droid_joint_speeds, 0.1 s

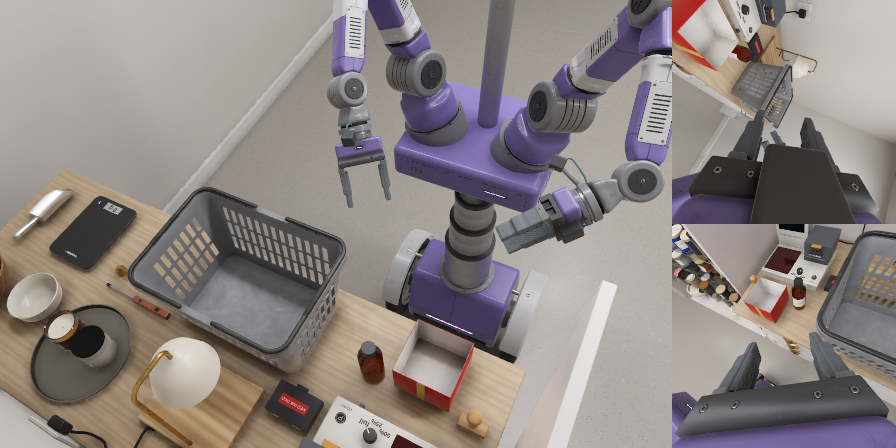R joints 18 -3 22 136 32 15 114, 409 -108 1213, 54 43 -73, 60 -80 -3, 69. L joints 35 0 11 125 69 53 -30, 441 192 1286, 61 -71 -36, 30 -21 93, 52. Torso joints 356. Camera 1011 287 2113, -46 -38 -80, -49 86 -13

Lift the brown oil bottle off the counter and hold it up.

[-0.03, 1.05, 0.42, 0.12, -0.08, -1.52, -0.12, 0.27, -0.20, 0.10, 0.17, -0.04, -0.08, -0.42, -1.24, 0.45, 0.000]
